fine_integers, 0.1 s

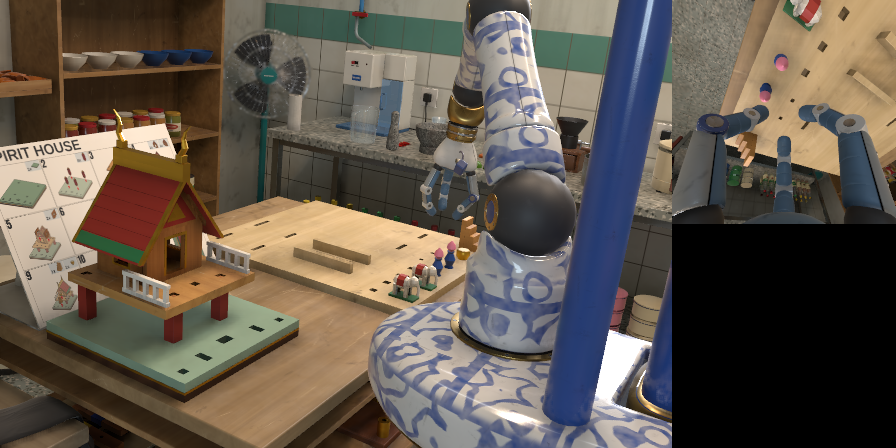R 368 -451 145, 10 0 -99, 99 0 10, 41, tips 0 -28 146, 24 14 146, -25 14 146. Base. Camera -202 898 555, 50 -81 -30, -84 -54 8
36825,-45143,14460,21744,21638,1080,4059,0,-2839,14631,2419,1383,14636,-2471,1447,14636,0,0,0

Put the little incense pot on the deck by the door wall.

35125,-49801,10834,21718,21561,1001,4047,0,-2847,14630,2391,1454,14632,-2476,1456,14630,-1,-4,-2
